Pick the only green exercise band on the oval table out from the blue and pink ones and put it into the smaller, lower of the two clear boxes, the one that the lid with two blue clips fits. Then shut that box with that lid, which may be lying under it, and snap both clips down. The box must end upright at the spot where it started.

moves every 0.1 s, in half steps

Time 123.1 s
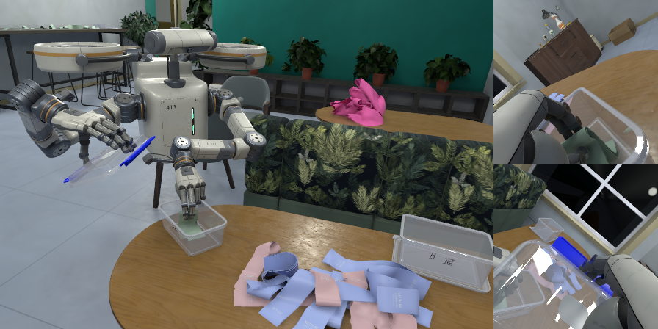C523 R421578442542591493589458485096t515478618i521613620m504613622r488612620l472604602e359588492 L463626457514591460470542585011t516462622i523437624m506435624r490460560l479460554e510601531

Lt499504502
Lr500498500l500500501
Lr500499502
Lt500501500i501500500m500500501r500500503l500501502
Lr500501503l501501502
R500494500e500492500 L500496500r500501503l501501502e500494500
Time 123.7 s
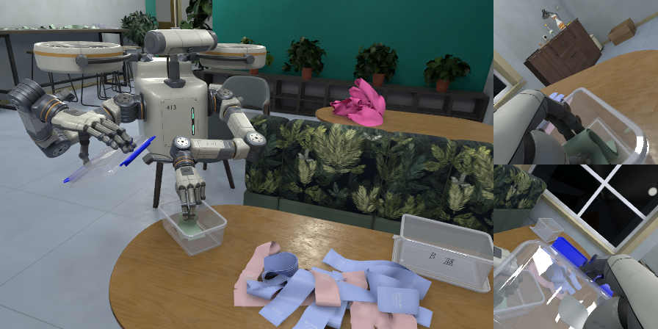C523 R421578442542591493589458485096t515478618i521613620m504613622r488612620l472604602e359588492 L463626457514591460470542585017t515467624i524435625m506434625r490459562l479460555e510601531

R500482500e500480500 L500482500l500500502e500482500
R500466500t496512504i501491504e500466500 L500466500e500468500
R500454500e503458499 L500454500t500501500r500500501l500500501e500458500
R500446500e504452495 L500446500e501452498
R500452500e502456496 L500452500e501456498
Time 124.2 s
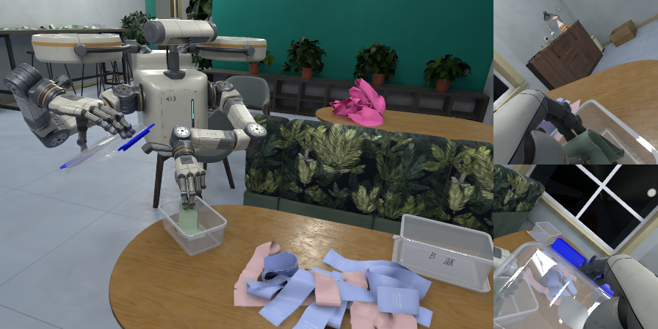C523 R421567442542591493589458485096t514477618i522613621m504612622r488611620l472604602e360578491 L463616457514591460470542585018t515468624i524435625m506434625r491460564l479461558e510592531

R500464500e500464500 L500464500l500500501e500464500
R500466500e499464502 L500466500e499466502
R500462500t498512503i500493502m500491502r500494502e499460502 L500462500r500500501e499462502
R500456500e500456500 L500456500e500456500
R500460500e499458502 L500460500e500456500
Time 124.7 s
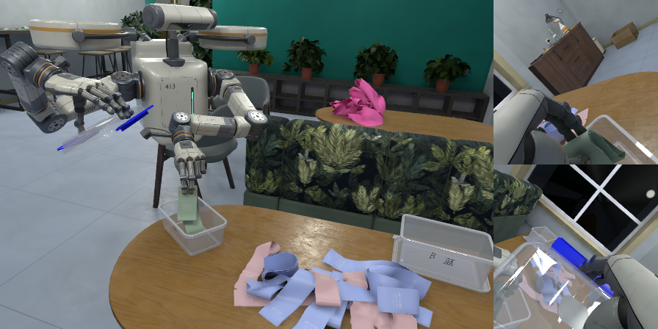C523 R421556442542591493589458485096t514478618i522613620m504613622r488612620l472604602e360567491 L463605457514591460470542585018t515468624i524435625m506434625r491460565l478461558e510581531

R500470500t498512503i500491503r500493502e496464505 L500472500e501462503
L500488500
hold
hold
hold
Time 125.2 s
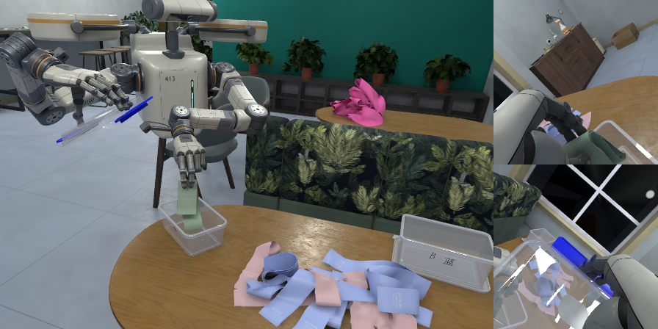C523 R421553442542591493589458485096t515478618i522614620m504613622r488612620l472604602e359563492 L463602457514591460470542585018t515468624i524435625m506434625r491460565l478461559e510576531

hold
hold
hold
hold
hold
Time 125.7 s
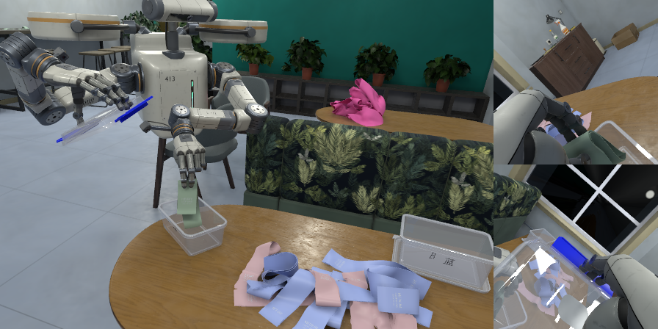C523 R421553442542591493589458485096t515478618i522614620m504613622r488612620l472604602e359563492 L463601457514591460470542585018t515468624i524435625m506434625r491460565l478461559e510576531

hold
hold
hold
hold
hold
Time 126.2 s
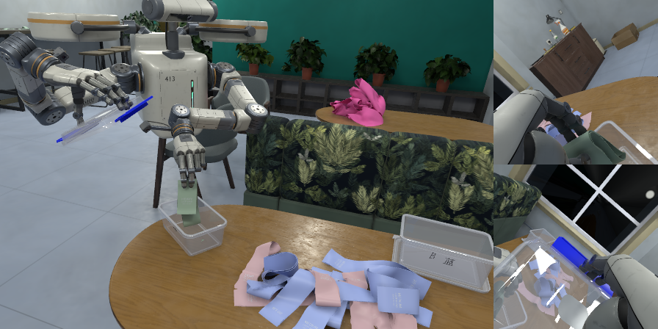C523 R421553442542591493589458485096t515478618i522614620m504613622r488612620l472604602e359563492 L463601457514591460470542585018t515468624i524435625m506434625r491460565l478461559e510576531

hold
hold
hold
Rt496512503m500490502r501492502
hold
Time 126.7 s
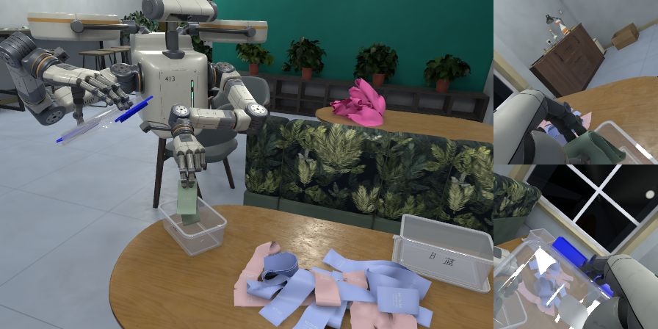C523 R421553442542591493589458485096t515478618i522614620m504613622r488612620l472604602e359563492 L463601457514591460470542585018t515468624i524435625m506434625r491460565l478461559e510576531

L504506495
L515522481
L522538470
L514550478
L506556492
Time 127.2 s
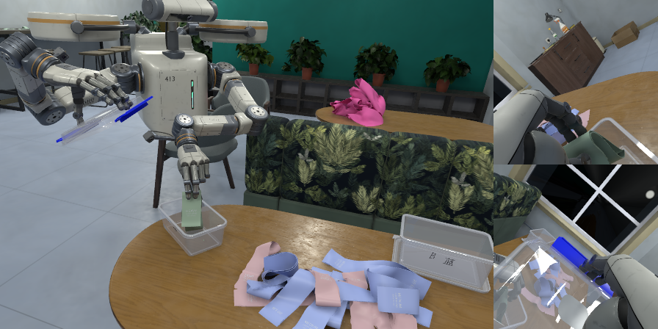C523 R421553442542591493589458485096t515478618i522613620m504613622r488612619l472604602e359563492 L467609453514591460470542586018t515468624i524435625m506434625r491460565l478461559e510579532

L497560503
L493564510e493524510
L492564514
L493554510t500501500i500498500m500499500
L496528505t500509501i500492501m500492500
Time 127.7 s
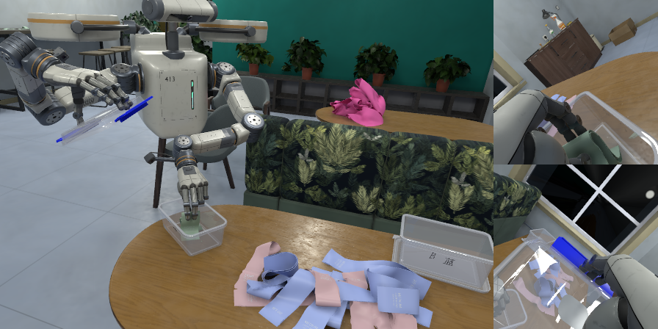C523 R421553442542591493589458485096t515478618i522613620m504613622r488612619l472604602e359563492 L465625455514591460470542585019t515468624i524435625m506434625r491460565l478461559e507586536

L499508502t500519501i500483501m500483500r500500501l501500501
Lt500523500i500481500m500481500
Ll500500501
hold
hold
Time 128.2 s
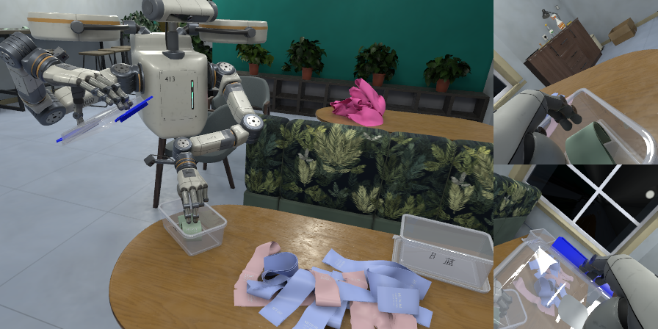C523 R421553442542591493589458485096t515478618i522613620m504613622r488612619l472604602e359563492 L465626455514591460470542585063t515492624i524414625m506414625r491460566l479461560e507586536

hold
hold
hold
L500490500
L500468500
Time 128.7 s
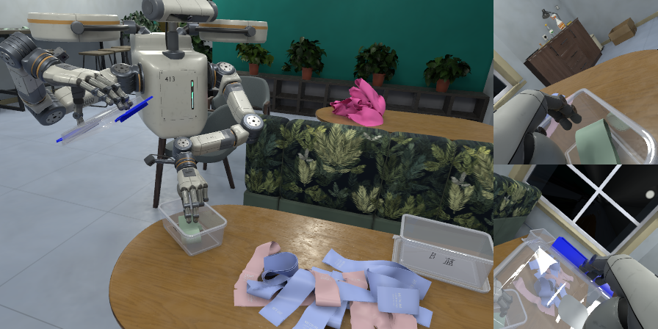C523 R421553442542591493589458485096t515478618i522613620m504613622r488612619l472604602e359563492 L465626455514591460470542585065t515493624i524414625m506414625r491460566l478461560e507586536

L500450500
L500444500e509472489
L500444500
Rt495511503m501490502 L501444498
L500454500
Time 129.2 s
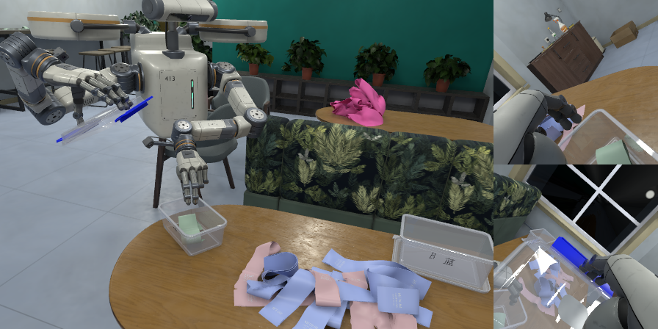C523 R421553442542591493589458485096t515478618i522613620m504613622r488612620l472604602e359563492 L465611455514591460470542585065t515493624i524414625m506414625r491460566l478461560e509580533

L500474500
hold
hold
R525532507497486507500 L519496517507514499500t500495500i500504500m500504500
R550564511494474513500 L540490538513526499500t500487500i500513500m500512500
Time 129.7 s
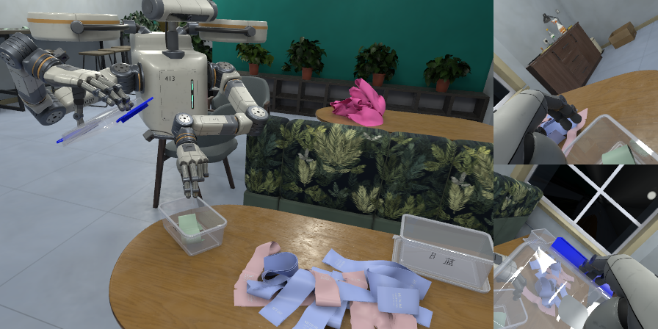C523 R423555443540591494590459488096t514478618i522613620m504613623r488612620l472604602e360563491 L467607457513591461473541587063t515493624i524415625m506414625r491460566l478461560e512578534

R562578513493468515500 L550486544514530502500m500512500e585476549
R560576514493468515500t498512503r500492502 L546488545513532501500t500489500i500512500m500512500e580466551
R560574514493470515500 L546488545513532499500t500490500i500510500m500511500e570464554
R561576514493468516500 L548488545515530500500t500491500i500505500m500505500
R557574515493470515500 L547486543514530502500t500498500i500504500m500505500
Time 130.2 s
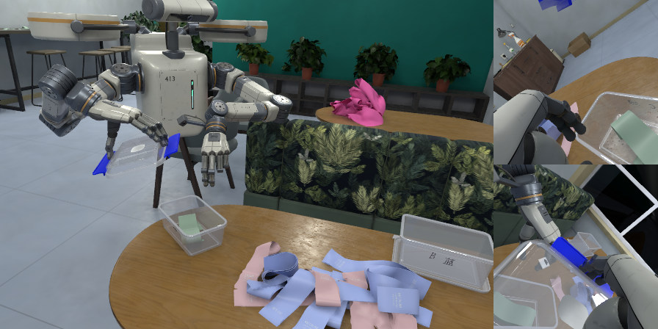C523 R439576447528596498594473519096t515478618i522613620m504613622r488612619l472604602e372570487 L479604469502596471500529596028t515475624i524432625m506432625r491460566l478461560e533570549

R559576515493470515500 L548488544515530500500t500497500
R557572515493472515500 L547488543515530500500t501493498i499505499m500505498l500500499
R556572512494472513500 L543488541514528502500t500498500i500501500m500501500l501500500
R552566512495474511500 L526492525508518501500t501491498i499505499m500505499r499500499l501500499
R552564512495476511500 Lt500503501i500498501m500499501r499500500l501500500
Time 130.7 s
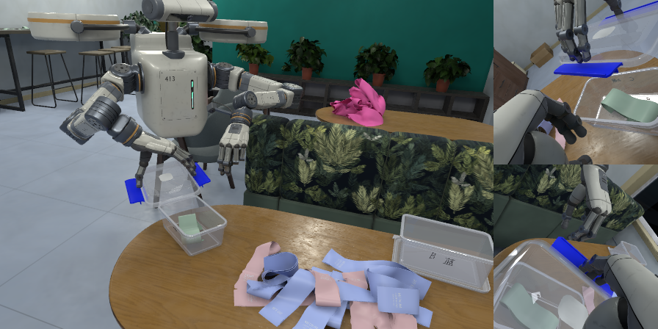C523 R454597451516599499588487545096t515478618i522613620m504613622r488612619l472604602e387574484 L490601480496598483524518595019t515470624i524436625m506436625r490460566l479461559e543562563

R546560510495480511500 Lt500502501
R545558512496482509500 Lr500500501l500500501
R544558513496482509500 Li500499500
R539550511495484506500 Lm500499500
R524530506497490503500
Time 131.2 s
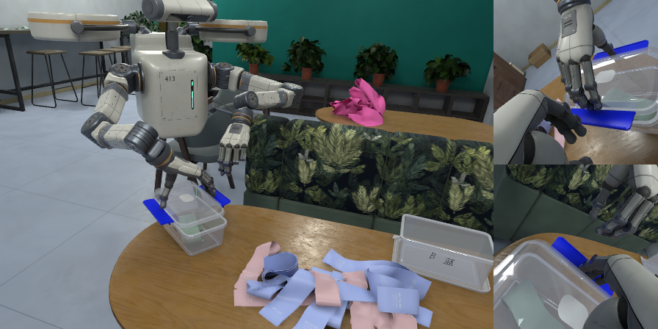C523 R466613454507600496579497561096t515478618i522613620m504613622r488612619l472604602e401576485 L490601480496598483524517595023t515472625i523434626m506435625r490460566l479461560e543562563

R510510502
L499500502
hold
R498500499
R501510498501500503500
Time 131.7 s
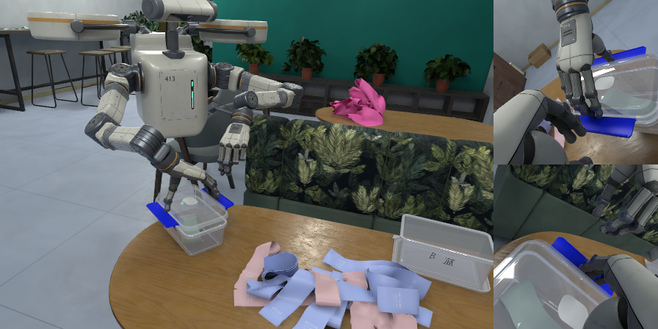C523 R467614454507600496578497562096t515478618i522613620m504613622r488612619l472604602e402576485 L490601480496598483524517595023t515472625i523434625m506434625r490460566l479461560e543562563

R503518499503500503500
R503520499
R500520500
R500520500
R500516500
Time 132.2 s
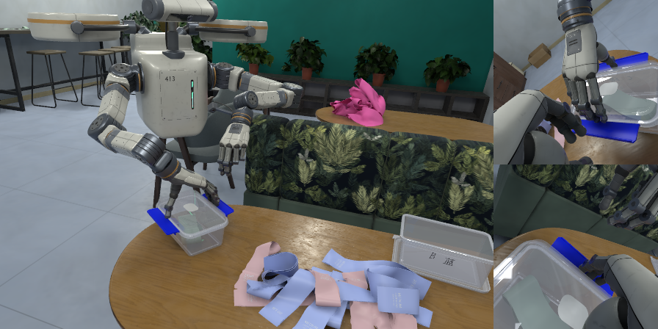C523 R467619454505600497578498562096t515478618i522613620m504613622r488612619l472604602e404577485 L490601480496598483524517595023t515472625i523434625m506434625r490460566l479461560e543562563

R500510500
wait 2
Rt502509503i500493503m500493502r500494502l500499501
Rt499503501i500498501m500497501r500498501l500500501
Rt500499499i500501499m500501499r500501499l500501499
Rt501496498i500503498m500503498r500503498l500503497
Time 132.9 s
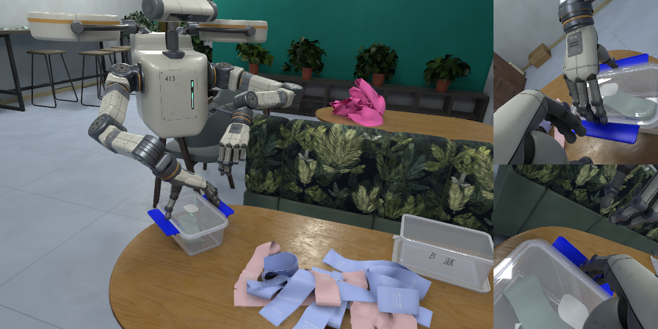C523 R468620454506600497578497562096t516477618i522615619m504614622r488613619l472603603e404577485 L490601480496598483524517595023t515472625i523434625m506434625r490460566l479461560e543562563

Rt502495497i500505496m500505496r500504497
Rt498494495i500507494m500508493r500508494l500511492
R500502500t495497497i500505496m500506495r500508494
Rt498500499i500502499m500503497r500505496
R500494500l499508493
